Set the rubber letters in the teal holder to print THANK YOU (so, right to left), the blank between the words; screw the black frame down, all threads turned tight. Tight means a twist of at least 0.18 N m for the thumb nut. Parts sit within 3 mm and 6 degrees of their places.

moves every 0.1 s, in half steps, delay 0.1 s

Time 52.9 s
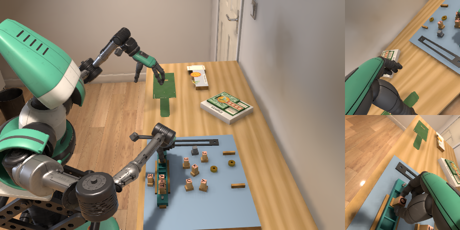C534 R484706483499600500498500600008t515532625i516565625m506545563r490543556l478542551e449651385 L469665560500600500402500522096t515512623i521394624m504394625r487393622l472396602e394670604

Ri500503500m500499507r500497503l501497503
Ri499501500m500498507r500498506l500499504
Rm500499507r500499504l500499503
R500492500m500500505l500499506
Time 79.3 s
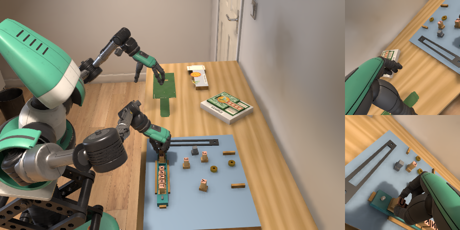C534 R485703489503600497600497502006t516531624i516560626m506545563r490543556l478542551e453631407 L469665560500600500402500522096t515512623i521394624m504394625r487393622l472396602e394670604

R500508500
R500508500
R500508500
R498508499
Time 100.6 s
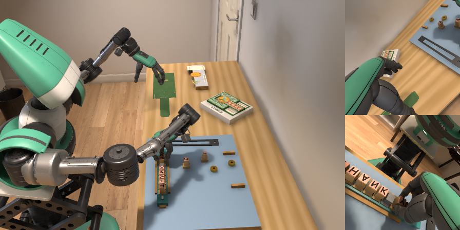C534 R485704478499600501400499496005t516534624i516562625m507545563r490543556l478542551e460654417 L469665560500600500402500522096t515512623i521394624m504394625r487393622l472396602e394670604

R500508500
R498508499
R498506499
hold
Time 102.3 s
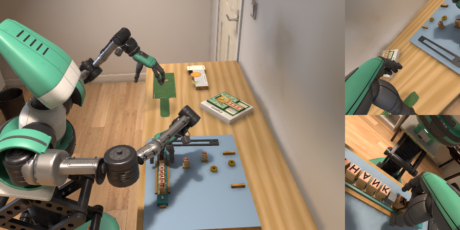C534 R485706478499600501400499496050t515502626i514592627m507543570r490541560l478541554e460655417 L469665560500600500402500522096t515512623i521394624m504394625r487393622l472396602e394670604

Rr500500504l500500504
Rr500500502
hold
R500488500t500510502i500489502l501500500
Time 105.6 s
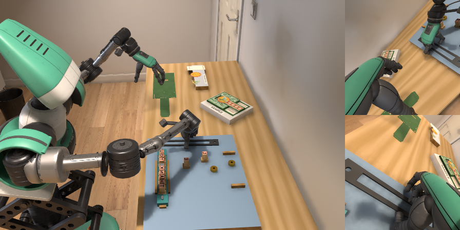C534 R509717516500600500501500600029t516517607i516578607m507543574r490540566l478539559e460657427 L469665560500600500402500522096t515512623i521394624m504394625r487393622l472396602e394670604

hold
Rt500499500
R500508500
hold
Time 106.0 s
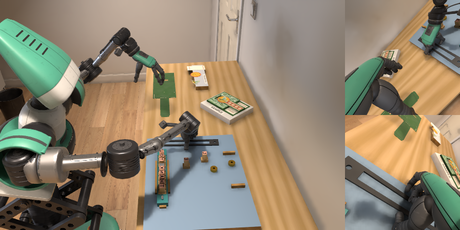C534 R509718516500600500501500600029t516517607i516578607m507543574r490540566l478539559e460657427 L469665560500600500402500522096t515512623i521394624m504394625r487393622l472396602e394670604

hold
Rt501505500i500495501
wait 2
Rt501503500i501495500
hold
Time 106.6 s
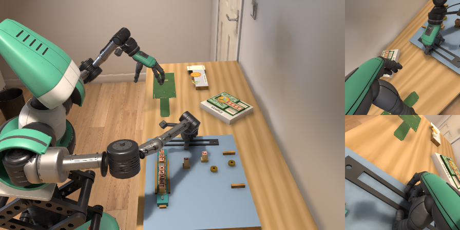C534 R509718516500600500501500600023t516521606i516574607m507543574r490540566l478539559e460658428 L469665560500600500402500522096t515512623i521394624m504394625r487393622l472396602e394670604

Rt500502500i500495500
Rt500498500i500500501
Rt500501500i500497500m500500499r500500499l501500499
Rm500500498r500500498l501500498
Rt500504500i500496500m500500497r500500497
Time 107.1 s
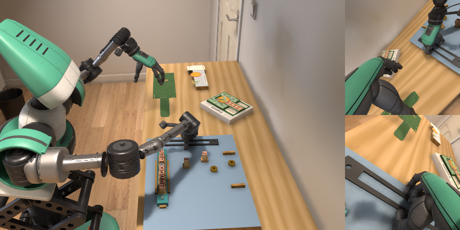C534 R509718516500600500501500600021t516521606i517571607m507543573r490540565l479539559e460658427 L469665560500600500402500522096t515512623i521394624m504394625r487393622l472396602e394670604

Rr500501498l500501498
hold
R499504497t501504499i501495499m500500499r500501499
R499500497
R499494497t501505499i501493499m500500498r500500498l500500499
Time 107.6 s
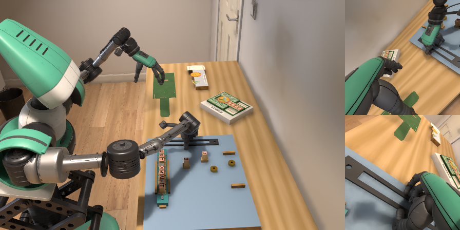C534 R509718516500600500501500600020t516522606i517571607m507543571r490541563l479540556e460658427 L469665560500600500402500522096t515512623i521394624m504394625r487393622l472396602e394670604

R500486500
R500480500t500507498i501492498m500500498r500500498l500500498
R500474500t500509497i501491496m500501498r500501498
R497468493500504500500
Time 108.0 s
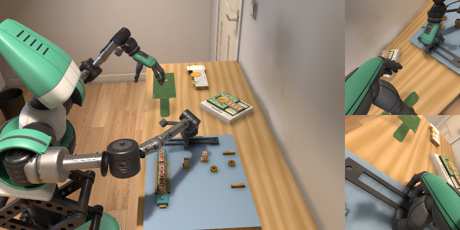C534 R509715516500600500501500600020t517522607i517570608m507543568r490541561l478540555e460657427 L469665560500600500402500522096t515512623i521394624m504394625r487393622l472396602e394670604

R494458487500510500500t500510497i502490496m500501498r500501498l500501499
R486450474500522500500e495448449
R480448458500538500500t500511496i502488495m500500498l500501498e488428430
R473454446502548501500e481420423
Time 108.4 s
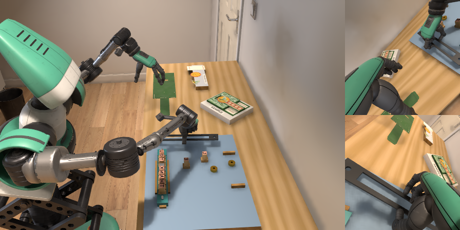C534 R507707512500600499512500599021t517522607i517570608m507545566r490542559l478541554e460651422 L469665560500600500402500522096t515512623i521394624m504394625r487393622l472396602e394670604

R469462441501550503500t501513496i502487495m500500498r499501499e473418432
R468476443501550503500e465416444 Le500498500
R470484444499550502500t501514495i503486494r500501498l500500499
R470492444499550502500
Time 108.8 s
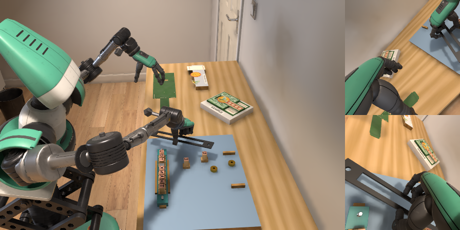C534 R501700499500600500549500587020t517522607i517570608m507545564r490543557l478541552e453630406 L469665560500600500402500522096t515512623i521394624m504394625r487393622l472396602e394670604

R471492443499552502500
R471494443501552503500e459442478
R471496443501552503500i501486494m500500499e469470468
R471498443499552502500e481498456
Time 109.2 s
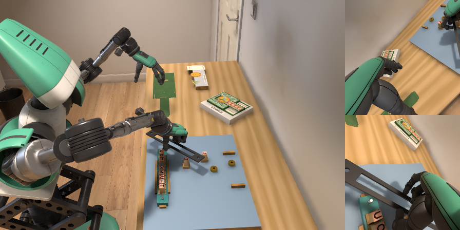C534 R496699489500600500573500568020t517522607i518570608m507545564r490543556l478541551e446619402 L469665560500600500402500522096t515512623i521394624m504394625r487393622l472396602e394670604

R471498443499552502500e485508457
R472496444499552502500e482502465
R472498444499552502500e485504469
R473498446497550501500e490508472
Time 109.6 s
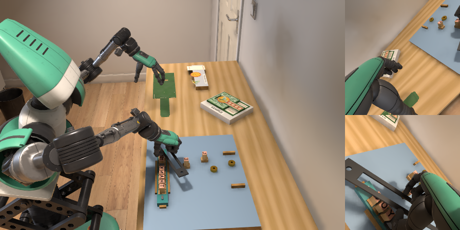C534 R490699477500600501593500538020t517522607i517570608m507545563r490543556l478541551e442619393 L469665560500600500402500522096t515512623i521394624m504394625r487393622l472396602e394670604

R475500450499546502500e491506480
R480504458499538502500e492498490
R485504469499530502500
R491502480499518502500
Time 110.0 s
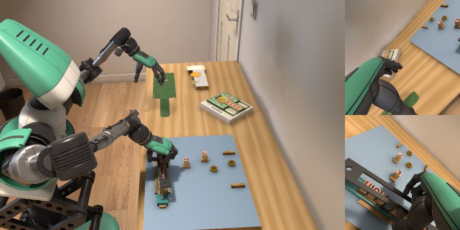C534 R486699468500600501600500509020t517522607i517570608m507545563r490543556l478541551e439619389 L469665560500600500402500522096t515512623i521394624m504394625r487393622l472396602e394670604

R495502490499508502500
hold
hold
hold
R499508504503500499500
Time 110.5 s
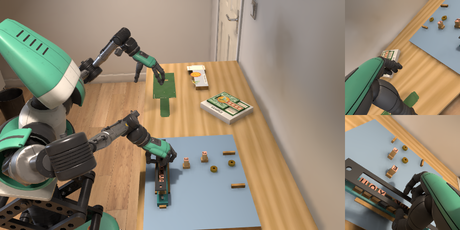C534 R485700466500600500600500503020t517522607i517570608m507545563r490543556l478541551e439619388 L469665560500600500402500522096t515512623i521394624m504394625r487393622l472396602e394670604

R498516506506500499500
R499516504
R499506502503500499500
R500500500
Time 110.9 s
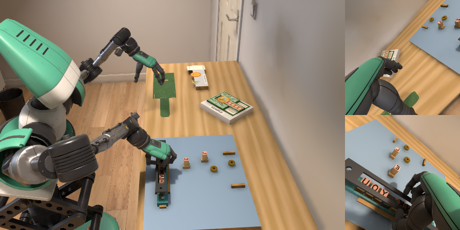C534 R485702467500600503600500503020t517522607i517570608m507545563r490543556l478541551e440621388 L469665560500600500402500522096t515512623i521394624m504394625r487393622l472396602e394670604

hold
hold
R501502498
R501504496503500499500
R502508494504500498500
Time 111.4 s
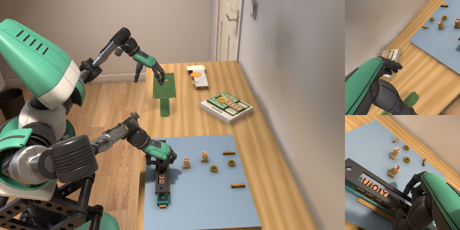C534 R485702467500600503600500503020t517522607i517570608m507545563r490543556l478541551e440621387 L469665560500600500402500522096t515512623i521394624m504394625r487393622l472396602e394670604

R501510496
R501512498
R500512500
R500512500
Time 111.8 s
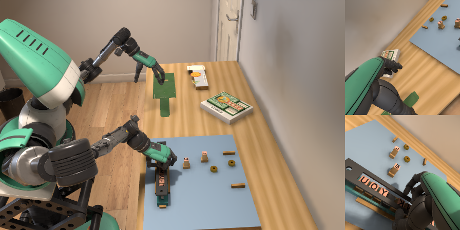C534 R485704466501600505600499503020t517522607i517570608m507545563r490543556l478541551e440622387 L469665560500600500402500522096t515512623i521394624m504394625r487393622l472396602e394670604

R500512500
R500512500e503500502
R500512500e503500502
R499510502e503500502
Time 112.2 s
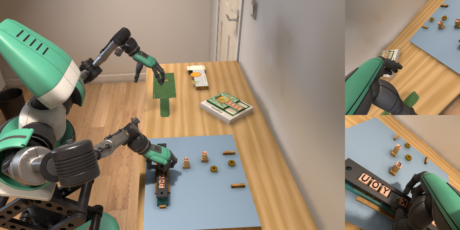C534 R486707466501600505600499503020t517522607i517570608m507545563r490543556l478541551e441623387 L469665560500600500402500522096t515512623i521394624m504394625r487393622l472396602e394670604

R497512501e504504501
R498512499e503504502
R500512500
R500510500
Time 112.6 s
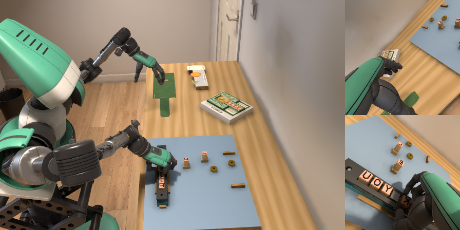C534 R485709466501600505600498504020t517522607i517570608m507545563r490543556l478541551e442624388 L469665560500600500402500522096t515512623i521394624m504394625r487393622l472396602e394670604

hold
hold
hold
Rt500509497i502491496
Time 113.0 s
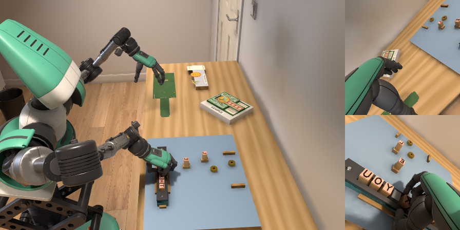C534 R485711466501600505600498503021t517522607i517570608m507545563r490543556l478541551e442624388 L469665560500600500402500522096t515512623i521394624m504394625r487393622l472396602e394670605

Rt500501500i500498500
Rt500499500i500501500
Rt500498500i500502500
Rt500497500i500503500
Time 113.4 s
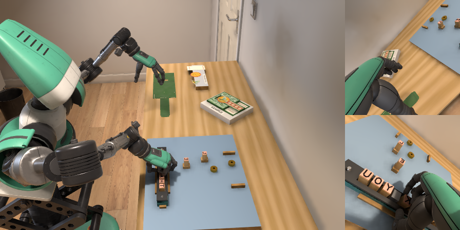C534 R485711466501600505600498503021t517521607i517570608m507545563r490543556l478541551e442624388 L469665560500600500402500522096t515512623i521394624m504394625r487393622l472396602e394670605

Rt500497500i500503500
Rt499494501i499507500m500499503r500499502l500500501
Rt499497500i499506499m500500505r500498504l501497503
Ri499504499m500497508r500497504l501498505
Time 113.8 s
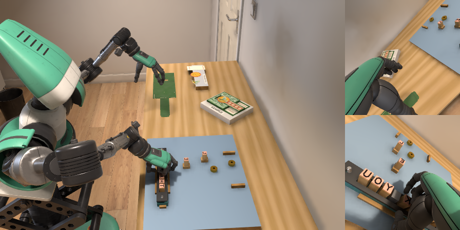C534 R485711466501600505600498503027t517518607i517574608m507544563r490543557l478541551e442624388 L469665560500600500402500522096t515512623i521394624m504394625r487393622l472396602e394670605

Rm499500510r500499505l501499503
R500496500m499501509r500499504l500500502
R500484500m499502509r500500504l500500502
R500468500m500502508
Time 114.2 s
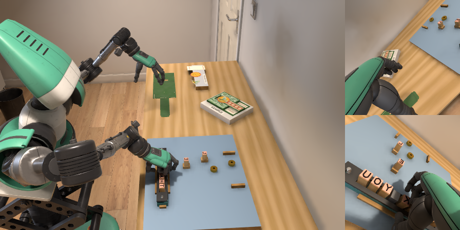C534 R485710466502600505600498503030t516516607i516578608m506543574r490540563l478539556e442624388 L469665560500600500402500522096t515512623i521394624m504394625r487393622l472396602e394670605

R500452500m500500502r500500502l501500502
R500448500m500500497e479478491
R500458500l500500502e483480494
R502470501m500499497e489486498
